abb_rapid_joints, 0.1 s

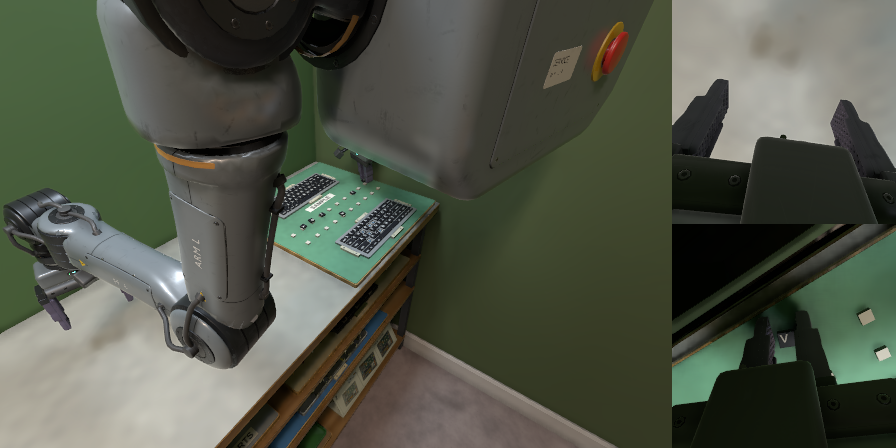R joints 36 11 4 36 19 -72 70, 574 -452 30, -3 -21 -98, -99 14 0, 22. L joints 5 2 22 94 1 -100 -23, 433 409 104, 0 0 -100, 0 -100 0, 94. Torso joints 594. Base. Camera -187 342 606, 62 -53 -58, -65 -76 0
T_ROB_R: MoveAbsJ [35.7,10.9,4.4,36.3,18.7,-71.7,70.3], vmax, fine, tool0;
T_ROB_R: g_MoveTo 21.8;
T_ROB_L: MoveAbsJ [5.1,2.3,21.9,94.1,1.4,-99.7,-23.4], vmax, fine, tool0;
T_ROB_L: g_MoveTo 94.0;
Set_torso [593.9];
Set_base [0.0,0.0,0.0];

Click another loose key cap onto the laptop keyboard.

T_ROB_R: MoveAbsJ [35.8,10.9,4.4,36.2,18.7,-71.7,70.3], vmax, fine, tool0;
T_ROB_R: g_MoveTo 7.8;
Set_base [0.0,0.1,0.0];
